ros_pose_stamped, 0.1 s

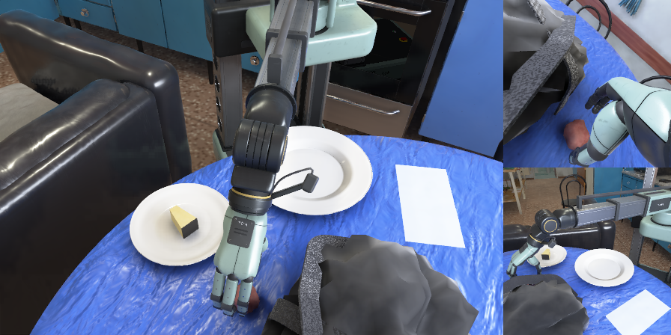R 789 -382 59, 0 0 -100, 82 -57 0, 72, tips 15 4 124, 21 90 126, 4 91 125, -13 91 122. Camera 1120 -474 677, -67 20 -71, 29 96 0
pose: {position: {x: 0.7888, y: -0.3824, z: 0.0588}, orientation: {x: -0.885, y: -0.466, z: 0.001, w: 0.001}}
gripper: {position: 0.0718}
thumb: {thumb_x: 0.0149, thumb_y: 0.0035, thumb_z: 0.1244}
index: {index_x: 0.0212, index_y: 0.0901, index_z: 0.1255}
middle: {middle_x: 0.0040, middle_y: 0.0906, middle_z: 0.1255}
ring: {ring_x: -0.0128, ring_y: 0.0908, ring_z: 0.1219}

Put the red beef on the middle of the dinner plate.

pose: {position: {x: 0.7887, y: -0.3825, z: 0.0311}, orientation: {x: -0.885, y: -0.466, z: 0.001, w: 0.000}}
gripper: {position: 0.0686}
thumb: {thumb_x: 0.0149, thumb_y: 0.0060, thumb_z: 0.1244}
index: {index_x: 0.0212, index_y: 0.0891, index_z: 0.1255}
middle: {middle_x: 0.0040, middle_y: 0.0896, middle_z: 0.1255}
ring: {ring_x: -0.0128, ring_y: 0.0893, ring_z: 0.1219}
